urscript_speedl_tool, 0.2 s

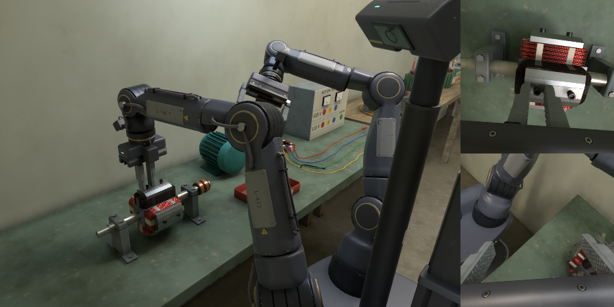R 77 269 820, -26 60 -76, -93 -37 2, 110. L -217 428 759, 0 100 0, 68 0 74, 17. Base. Camera 599, 0 41 91, 100 -1 0

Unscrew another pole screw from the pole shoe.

speedl(in_tool([0.000, 0.000, 0.000, 0.00, 0.00, 0.00]), a=5) # right
rq_move(0) # right
speedl(in_tool([0.000, 0.000, 0.000, 0.00, -0.01, 2.07]), a=5) # left
rq_move(215) # left
set_base([0.000, 0.000, 0.00])
